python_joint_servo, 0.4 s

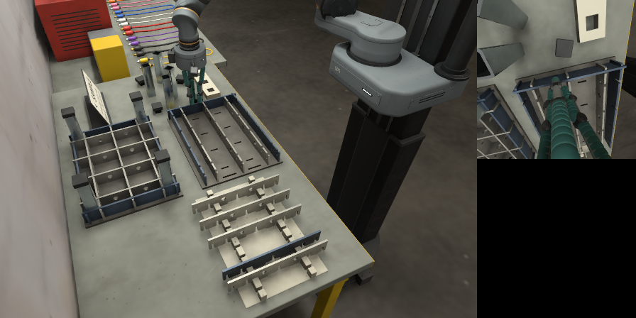R joints 73 -49 59 82 -12 45 25, 507 -328 70, 0 0 -100, -87 -50 0, 19. Torso joints 878. Base. Camera 806 684 783, -30 -65 -70, -91 42 0
arm.servo_j([1.272, -0.858, 1.025, 1.434, -0.213, 0.791, 0.435])
arm.gripper.move(0.019)
torso.move(0.878)
base.move(0.000, 0.000, 0.000)

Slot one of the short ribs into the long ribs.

arm.servo_j([1.226, -0.954, 0.931, 1.556, -0.203, 0.770, 0.579])
arm.gripper.move(0.024)
